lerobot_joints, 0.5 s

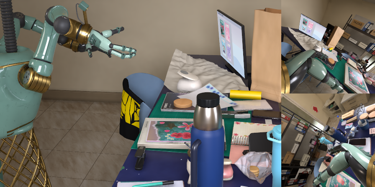R joints 154 -9 -107 110 -90 73 -149, 273 -474 442, 100 -8 -5, -10 -81 -58, 81, tips 13 -10 103, 18 89 104, 3 90 105. L joints 141 44 22 104 62 -22 -46, 472 96 244, 2 -95 -32, -99 -6 11, 81, tips 13 10 103, 18 -89 104, 3 -89 105. Torso joints 603. Camera -452 -1695 773, 50 80 -34, 84 -54 -3
{"right_j1.pos": 153.6, "right_j2.pos": -9.2, "right_j3.pos": -107.0, "right_j4.pos": 110.5, "right_j5.pos": -90.3, "right_j6.pos": 72.9, "right_j7.pos": -148.6, "right_grip.pos": 100, "right_thumb_x.pos": 12.6, "right_thumb_y.pos": -10.3, "right_thumb_z.pos": 103.3, "right_index_x.pos": 17.8, "right_index_y.pos": 89.0, "right_index_z.pos": 104.3, "right_middle_x.pos": 3.4, "right_middle_y.pos": 89.6, "right_middle_z.pos": 105.3, "left_j1.pos": 140.8, "left_j2.pos": 43.5, "left_j3.pos": 21.5, "left_j4.pos": 104.3, "left_j5.pos": 62.2, "left_j6.pos": -21.6, "left_j7.pos": -45.5, "left_grip.pos": 100, "left_thumb_x.pos": 12.7, "left_thumb_y.pos": 10.3, "left_thumb_z.pos": 103.3, "left_index_x.pos": 17.8, "left_index_y.pos": -89.0, "left_index_z.pos": 104.3, "left_middle_x.pos": 3.4, "left_middle_y.pos": -89.5, "left_middle_z.pos": 105.3, "t1.pos": 603.4}

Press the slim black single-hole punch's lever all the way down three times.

{"right_j1.pos": 151.8, "right_j2.pos": -4.7, "right_j3.pos": -90.6, "right_j4.pos": 112.4, "right_j5.pos": -68.0, "right_j6.pos": 69.4, "right_j7.pos": -133.2, "right_grip.pos": 100, "right_thumb_x.pos": 12.6, "right_thumb_y.pos": -10.3, "right_thumb_z.pos": 103.3, "right_index_x.pos": 17.8, "right_index_y.pos": 89.0, "right_index_z.pos": 104.3, "right_middle_x.pos": 3.4, "right_middle_y.pos": 89.6, "right_middle_z.pos": 105.3, "left_j1.pos": 127.6, "left_j2.pos": 50.7, "left_j3.pos": 42.3, "left_j4.pos": 108.4, "left_j5.pos": 68.4, "left_j6.pos": -8.0, "left_j7.pos": -68.9, "left_grip.pos": 100, "left_thumb_x.pos": 12.7, "left_thumb_y.pos": 10.3, "left_thumb_z.pos": 103.3, "left_index_x.pos": 17.8, "left_index_y.pos": -89.0, "left_index_z.pos": 104.3, "left_middle_x.pos": 3.4, "left_middle_y.pos": -89.5, "left_middle_z.pos": 105.3, "t1.pos": 603.4}
